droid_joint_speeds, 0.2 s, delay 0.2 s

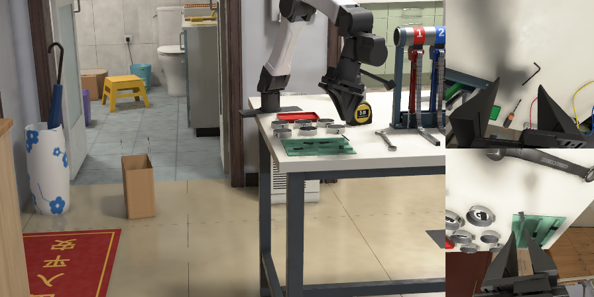R joints 17 29 81 72 110 97, 445 -204 61, 7 -34 -94, 99 17 1, 20. L joints -16 2 100 77 90 -15, 292 377 132, 2 0 -100, -2 100 0, 75. Camera 1920 -837 457, -94 19 -29, 21 98 -3

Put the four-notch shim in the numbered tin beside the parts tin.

[-0.02, 0.03, -0.02, 0.00, -0.03, 0.01, 0.73, 0.00, 0.00, 0.00, 0.00, 0.00, 0.00, 0.00]
